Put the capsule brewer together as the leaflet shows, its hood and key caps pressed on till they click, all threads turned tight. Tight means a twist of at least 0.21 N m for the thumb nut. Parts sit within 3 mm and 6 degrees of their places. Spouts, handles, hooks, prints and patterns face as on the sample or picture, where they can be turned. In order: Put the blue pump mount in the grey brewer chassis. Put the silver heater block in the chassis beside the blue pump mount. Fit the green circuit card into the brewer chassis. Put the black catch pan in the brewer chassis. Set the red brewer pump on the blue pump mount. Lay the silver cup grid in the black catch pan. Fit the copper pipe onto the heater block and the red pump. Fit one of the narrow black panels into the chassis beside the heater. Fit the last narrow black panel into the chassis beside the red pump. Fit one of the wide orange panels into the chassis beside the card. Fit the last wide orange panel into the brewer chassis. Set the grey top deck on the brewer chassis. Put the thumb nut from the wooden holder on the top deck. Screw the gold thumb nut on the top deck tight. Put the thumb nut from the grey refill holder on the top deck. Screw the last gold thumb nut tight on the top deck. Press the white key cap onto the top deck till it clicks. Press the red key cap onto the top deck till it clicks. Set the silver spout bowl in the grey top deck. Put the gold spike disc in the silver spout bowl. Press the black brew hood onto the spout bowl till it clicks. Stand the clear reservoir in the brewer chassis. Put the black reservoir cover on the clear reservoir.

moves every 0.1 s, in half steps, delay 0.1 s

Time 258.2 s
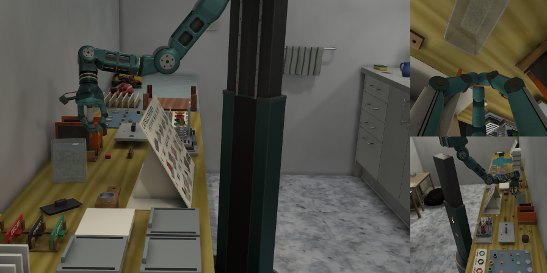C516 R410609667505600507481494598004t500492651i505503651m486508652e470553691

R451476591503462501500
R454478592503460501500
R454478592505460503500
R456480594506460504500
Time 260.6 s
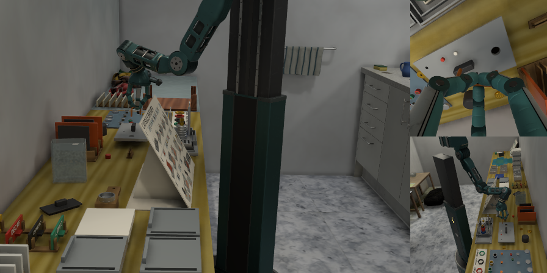C516 R438611767490600502421493439004t500492651i505503651m486508652e484559723

R603482513501470496500
R604484511502470493500
R603486507502470493500
R602490503502472493500
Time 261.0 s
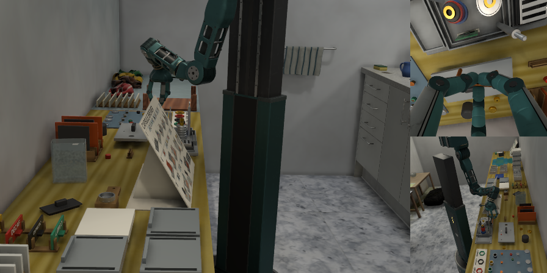C516 R461608770494600500436496423004t500492651i505503651m486508652e501566717

R599496500500472494500
R582508495499476492500
R563520493500482494500
R536526493501490496500
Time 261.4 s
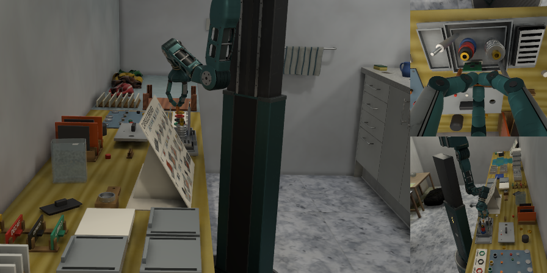C516 R480608769499600500452499412004t500492651i505503651m486508652e514569709

R516526497
R504516499
R500506500
hold
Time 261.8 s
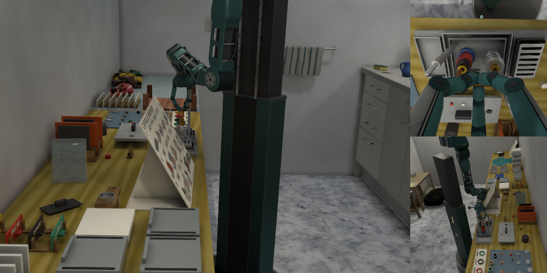C516 R484612769500600500454500411004t500492651i505503651m486508652e518570705

hold
R500502500499498503500
R499504498498496507500
R501506497498498507500
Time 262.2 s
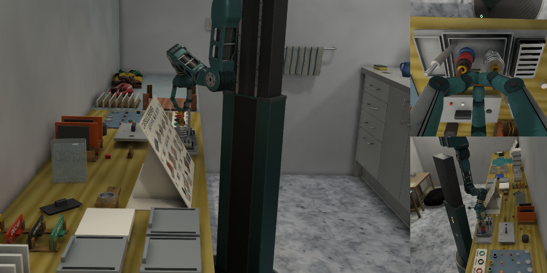C516 R484613769499600499455499411004t500492651i505503651m486508652e518570705

R502508499499498504500
hold
R500502500501500502500
hold
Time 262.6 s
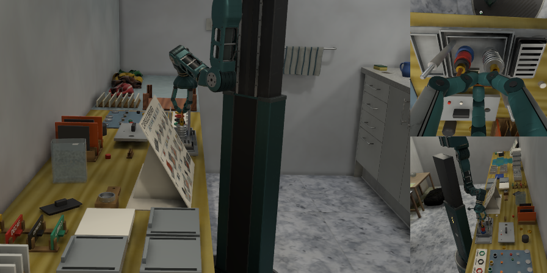C516 R484614768495600499457497410004t500492651i505503651m486508652e519570703

hold
R500502500499500504500
R500506500499502509500
R502510499499502509500
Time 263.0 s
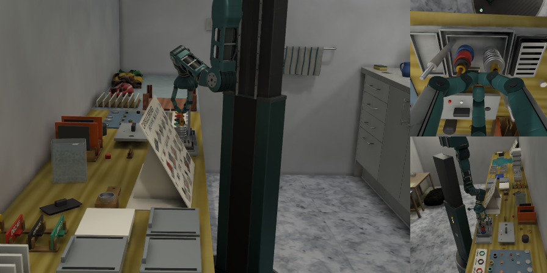C516 R484614768493600498456495410004t500492651i505503651m486508652e520570703

R502512499
hold
hold
hold
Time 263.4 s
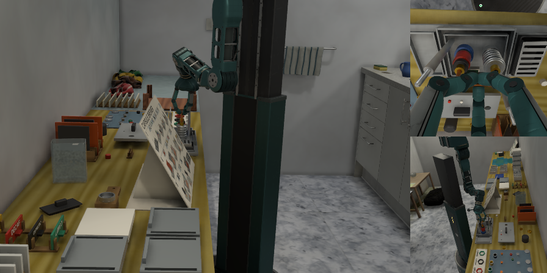C516 R484616768490599498456494411004t500492651i505503651m486508652e520570702

R500506500
R500510500
R500512500
R500512500
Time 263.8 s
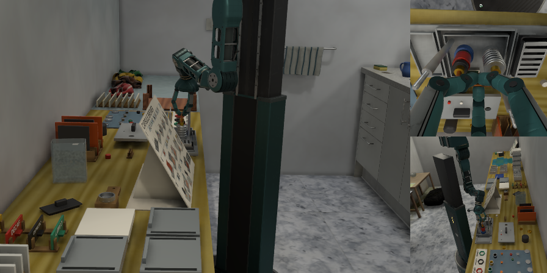C516 R484617768490599498456494411004t500492651i505503651m486508652e521570701

R500510500
hold
hold
R498498501501500489500
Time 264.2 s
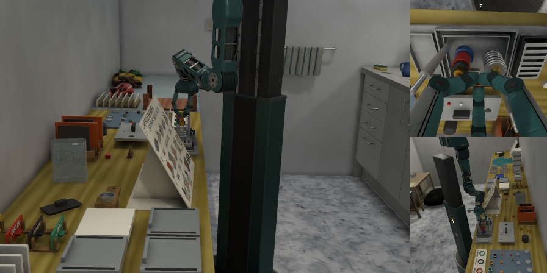C516 R484619768490599498456494411004t500492651i505503651m486508652e521570701

R498496501503500478500i489494493
Rt500502498i495497496m510494495
R498498501500500494500t500493500i505503499m501499498
Rt500487502i513507501m495503500
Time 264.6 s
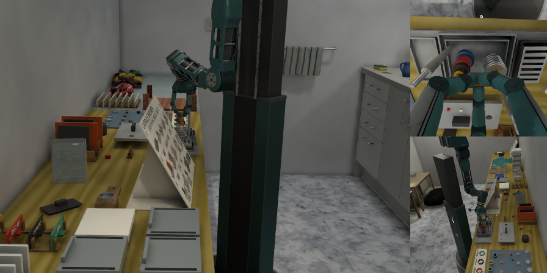C516 R484618768500600500455500411005t500491651i506503651m486508652e519570703

Rt500486502i514508502m494503500
Ri512507502m494503500
Rt500497500i505503501m497501500
Ri501500500
